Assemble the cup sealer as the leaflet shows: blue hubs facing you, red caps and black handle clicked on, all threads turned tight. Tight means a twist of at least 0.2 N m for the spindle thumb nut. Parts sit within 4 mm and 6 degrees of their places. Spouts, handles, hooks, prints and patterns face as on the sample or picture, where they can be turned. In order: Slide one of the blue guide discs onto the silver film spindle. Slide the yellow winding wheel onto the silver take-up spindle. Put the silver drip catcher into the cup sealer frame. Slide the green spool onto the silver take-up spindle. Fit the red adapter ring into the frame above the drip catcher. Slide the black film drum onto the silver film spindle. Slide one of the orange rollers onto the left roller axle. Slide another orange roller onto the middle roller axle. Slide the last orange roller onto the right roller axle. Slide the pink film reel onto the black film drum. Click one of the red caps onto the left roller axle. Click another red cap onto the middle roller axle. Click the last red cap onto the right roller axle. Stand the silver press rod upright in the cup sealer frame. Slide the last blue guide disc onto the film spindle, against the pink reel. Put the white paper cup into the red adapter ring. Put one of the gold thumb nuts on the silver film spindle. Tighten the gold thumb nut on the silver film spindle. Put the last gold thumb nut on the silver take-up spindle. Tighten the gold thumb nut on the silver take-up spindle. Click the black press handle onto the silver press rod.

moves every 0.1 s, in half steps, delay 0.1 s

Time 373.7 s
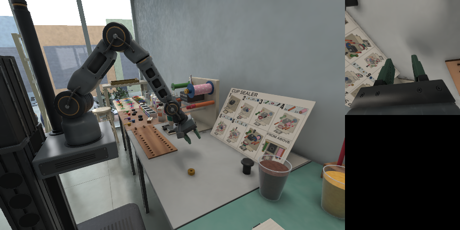C519 R521592423547588504412547503042e451477417

R487520413495504537500
R483516413497506537500
R477512418498506534500
R474510427500504530500
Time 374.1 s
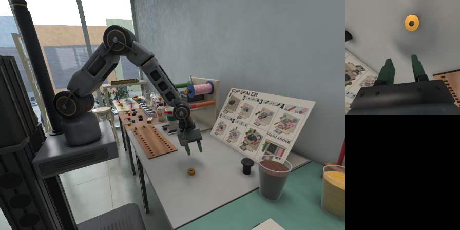C519 R518597402518598499402518506042e455482405

R478516442501504524500
R484520456502502518500
R491520475502502512500
R497516490
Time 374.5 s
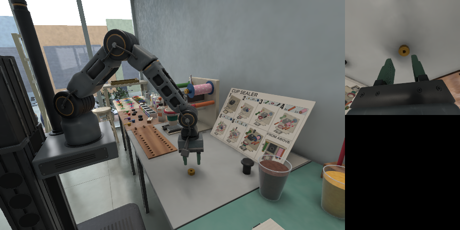C519 R513601390501600500400501508042e458487400

R500510498
R500504500
hold
hold
